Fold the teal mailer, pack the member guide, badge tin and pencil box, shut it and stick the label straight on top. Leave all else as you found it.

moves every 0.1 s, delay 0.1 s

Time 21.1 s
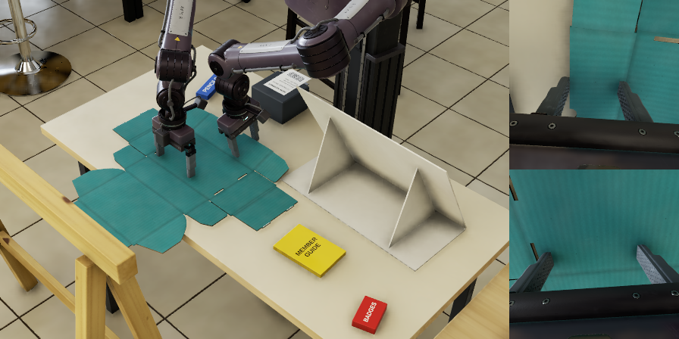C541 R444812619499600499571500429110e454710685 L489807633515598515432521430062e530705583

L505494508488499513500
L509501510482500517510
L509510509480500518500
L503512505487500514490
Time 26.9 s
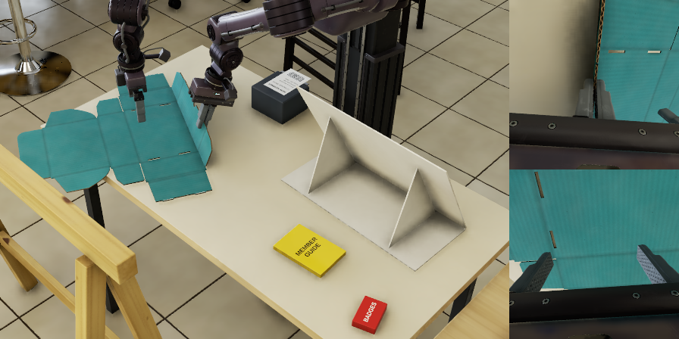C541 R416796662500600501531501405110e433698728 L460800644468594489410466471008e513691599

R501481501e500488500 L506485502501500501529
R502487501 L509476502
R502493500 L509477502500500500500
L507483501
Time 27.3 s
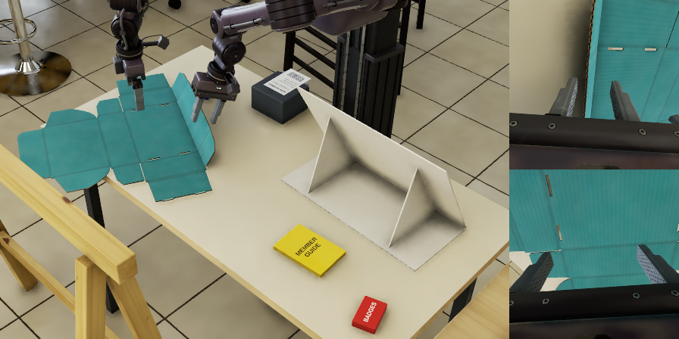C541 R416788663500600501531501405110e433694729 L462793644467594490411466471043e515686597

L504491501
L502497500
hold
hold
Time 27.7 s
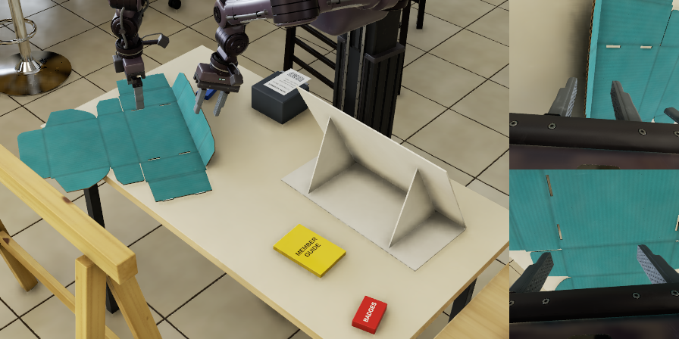C541 R416788663500600501531501405110e433694729 L463790645468594490410466471044e516685597

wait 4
R502499498 L502500500
hold
R502499499
L502499500
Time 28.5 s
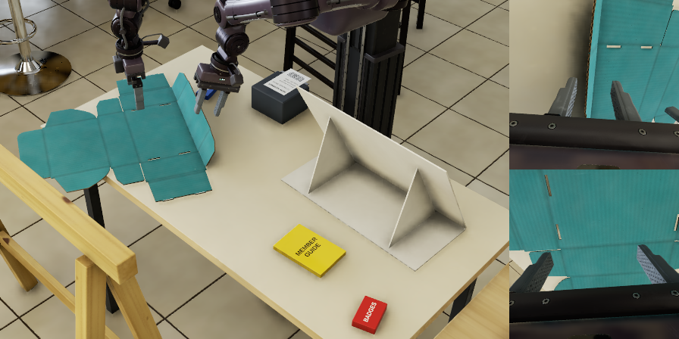C541 R416788662500600501531501405110e433694729 L463790645468594490410466471044e516685597

hold
R502499500
R505499494500499501500 L503493495500498502500
R510500486499497501500 L505485487500496505500
R518501473498494501500 L509471475501492510500
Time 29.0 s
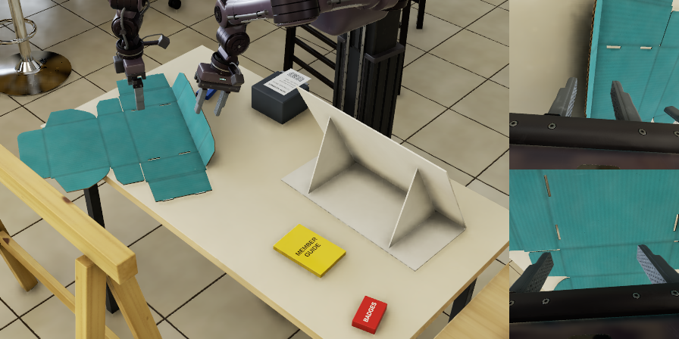C541 R417788660499600501532501405110e433694727 L464788643466593489412464469044e519683594

R526501461498492502500 L512458465502488514500e540477472
R531501453497490503500 L514451460501487515500
R532502453497489502500e511501461 L515451459501487515500
R530502455497490502500 L512460467501488513500
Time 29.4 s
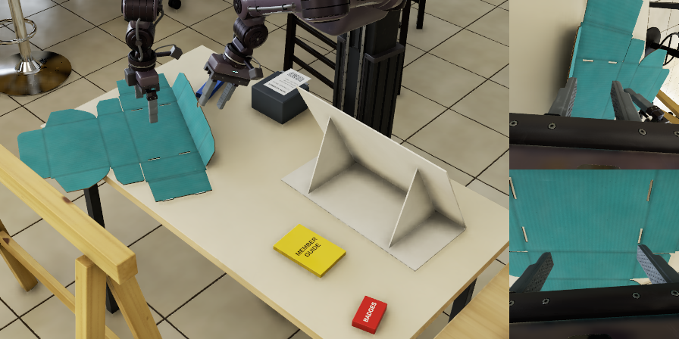C541 R428789643497600497544499410110e436695712 L469769628450585483428448454044e539673582

R529501455497490502500 L508472477501492509500
R523502463497492502500 L503485488500496505500
R516501475498494501500 L501494497
R509500488
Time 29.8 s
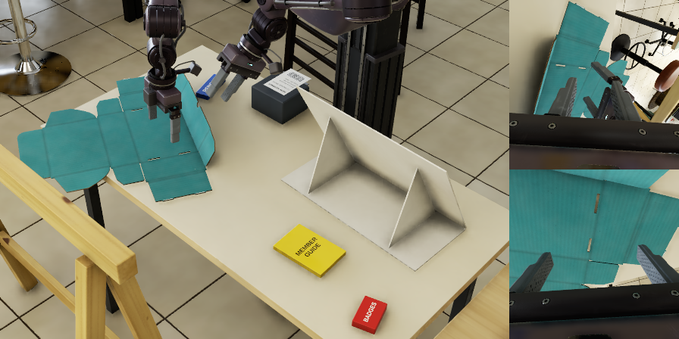C541 R439790624495600493556497417110e443697699 L472759618442579479439441447044e549671578

R503499497499499500500
hold
hold
hold
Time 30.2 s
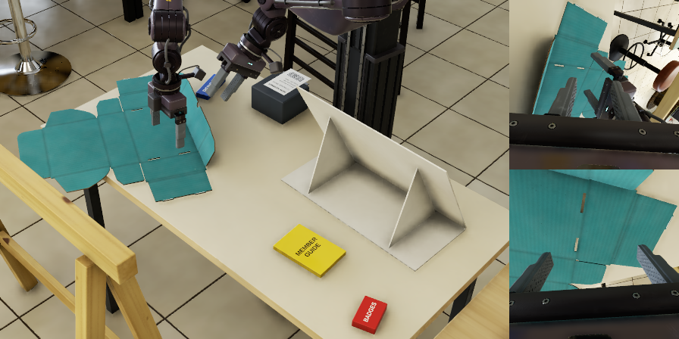C541 R440790622495600492558497418110e443697698 L472759619442579479439441447044e549671578

hold
hold
R500500503 L499499502
hold
R500499502
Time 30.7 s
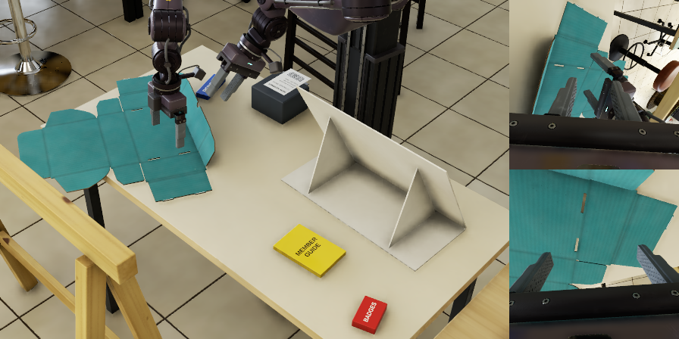C541 R440791623495600492558497418110e443697698 L471759619442579479439441447044e549671578

hold
hold
B500500498
B501499488
B504498471
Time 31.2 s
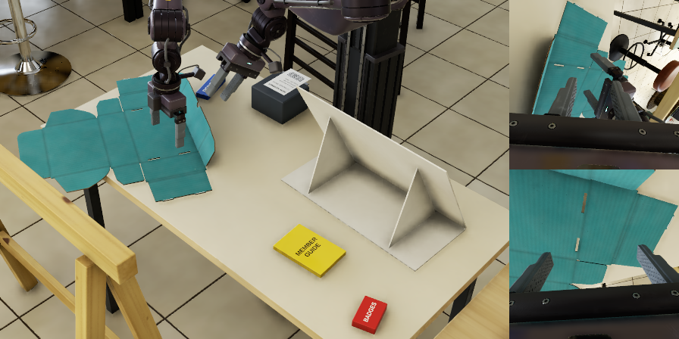C541 R440790623495600492557497418110e443697700 L471759619442579479439441447044e547671578

B507497454
B509496442
B509495438
B508495440
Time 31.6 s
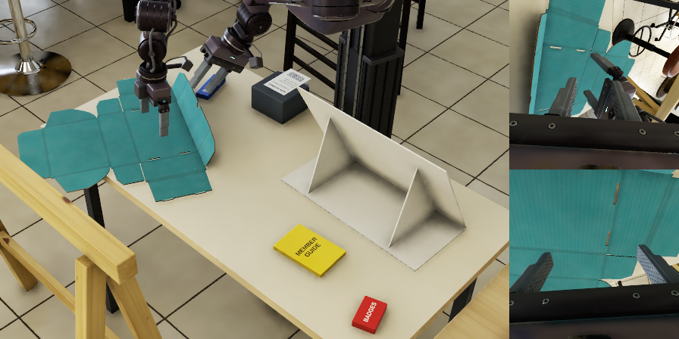C541 R428790637494600493547497412110e441697712 L459759630440579486433441455044e530671580

B507496447
B506497459
R502499500500500501500 B504498475
hold
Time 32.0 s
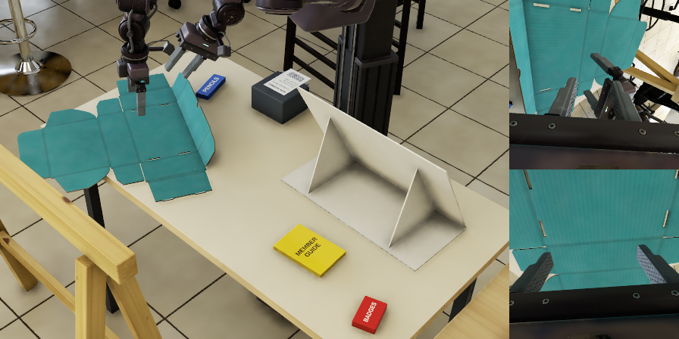C541 R415790660493600494531496405110e440697732 L444759647438579497426441467044e505671586

hold
hold
hold
hold
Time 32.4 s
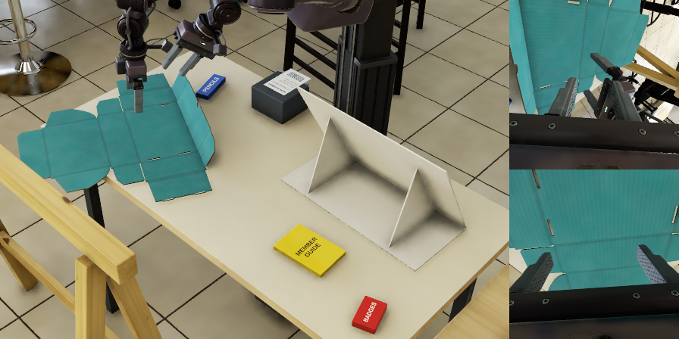C541 R415790660492600494530497405110e440697732 L444759647438579497426441468044e505671586

hold
R501502502504500496500 L506508500499500497500
R503503503508499493500 L514519499498500494500
R503502501506499494500 L522533496497500490500
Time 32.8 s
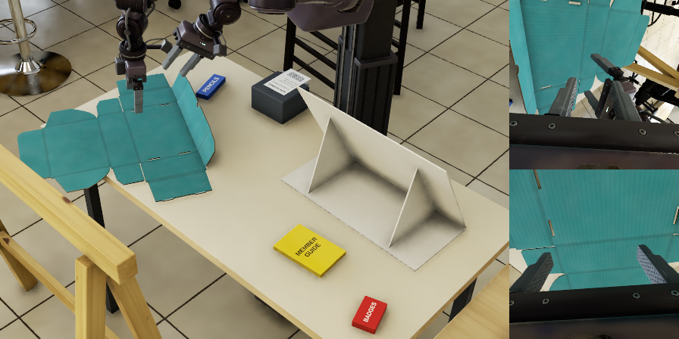C541 R415791661495600496530498405110e441697730 L444760648440580497425442468044e505671586

R502500501 L529544495497499486500e485515506
L532548496496499485500e483518507
L531545496496500486500e484520508
L525535497497500488500
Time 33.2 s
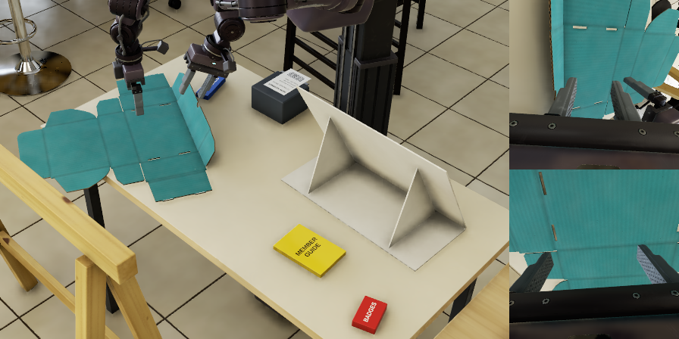C541 R415792661500600502531502405110e442698725 L457781645458591492414458470044e497680589

L517523498498500492500
L509511499499500496500
hold
hold
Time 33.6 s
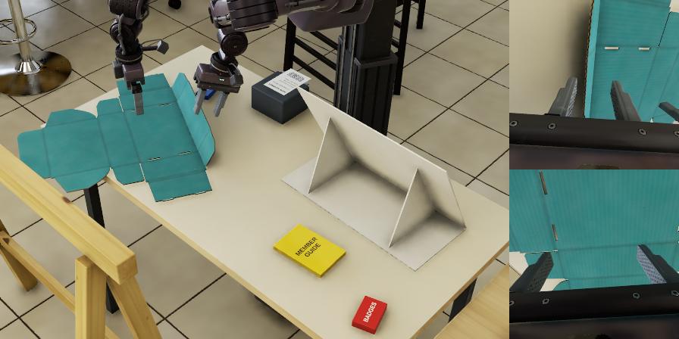C541 R415792661500600502531502405110e442698725 L463790644468594489410466471044e495683590

hold
hold
R501508501 L500501501
R501519501 L499503500
R501532501 L499505500
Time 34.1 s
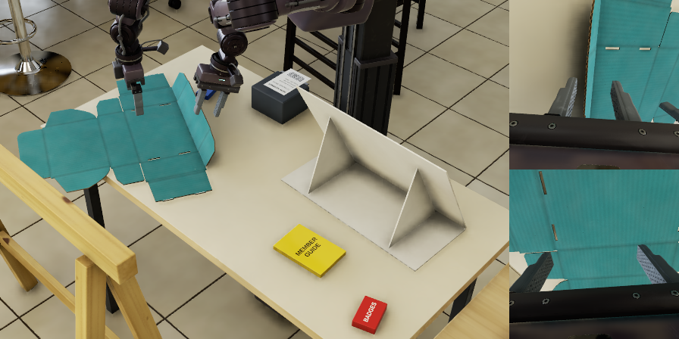C541 R415794661500600502531502405110e443701724 L463790644468594489410466471044e494684590

R501539501 L498507500
R502535501 L498508500
R501525501 L498508500
R502516502 L498508500
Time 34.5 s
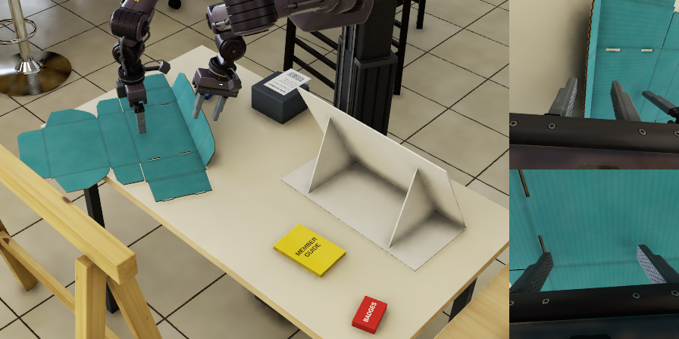C541 R415810661500600502531502405110e445710720 L462793643468594489410466471044e494686590

R504510502 L498508500
R505509503 L498508499
R506512504 L497509497
R507513504 L499509490499500502500e508509491
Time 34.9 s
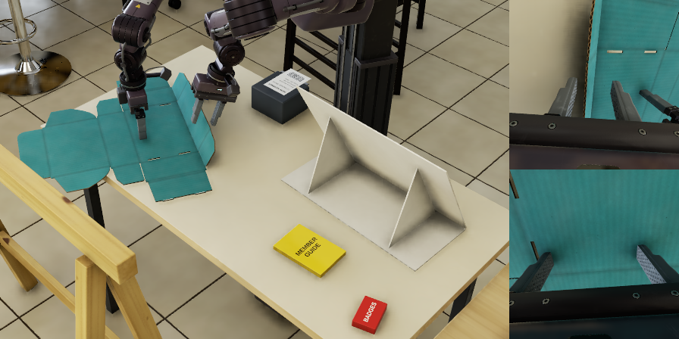C541 R416812661499600500531500405110e445711721 L461797643468594489410466471044e493689590

R508514504 L501510481499500504500e517515481
L504512470498500506500e535524469
L506511463498501507500e553528462
L502507464498505506500e558521464
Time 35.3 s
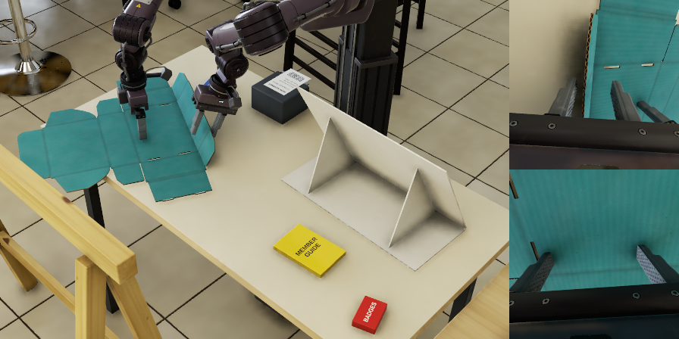C541 R416812661499600500531500405110e445711722 L462802633462591487413459472044e508698578

L495502470499510504500e555512474
L486495483500519499500e538503485
L479490496500528495500
L477489506500531495500
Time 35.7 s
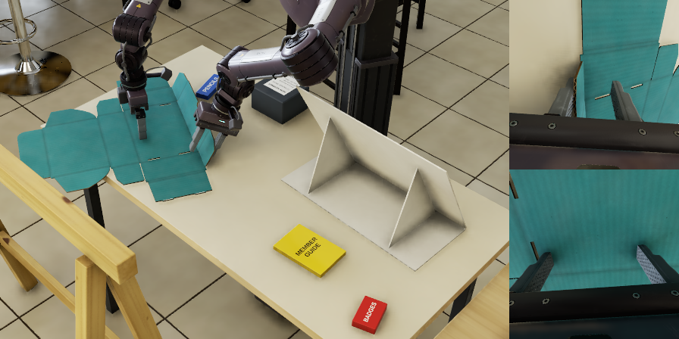C541 R416812661499600500531500405110e445711722 L458802622458591496410458492044e524700570

L481491511499531495500
L485492513498532495500
L488494515496532496500e478489509
L490495517494531498500e473489512
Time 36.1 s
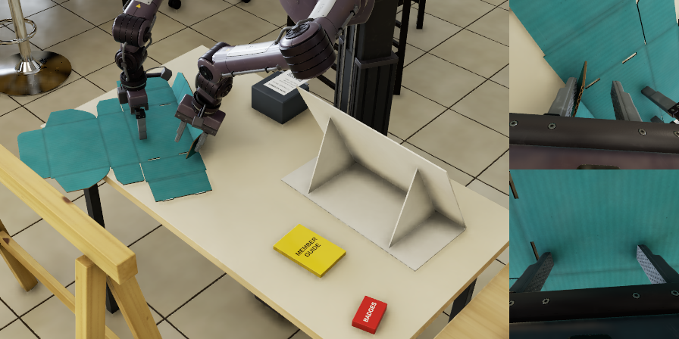C541 R416812661499600500531500405110e445711722 L451799626467594512414465536044e518696572

L492496520493530499500
L494497523492530501500
L496499524492530502500
L498501524493527502500
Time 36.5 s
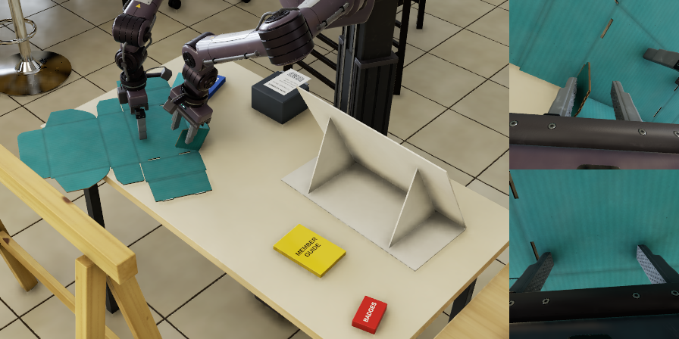C541 R416812661499600500531500405110e445711722 L448798634474595515436471571044e510693577

L500502524495524503500e482495513
Re504506492 L502502519497517502500
L503501511499510500500
L502499494500505497500
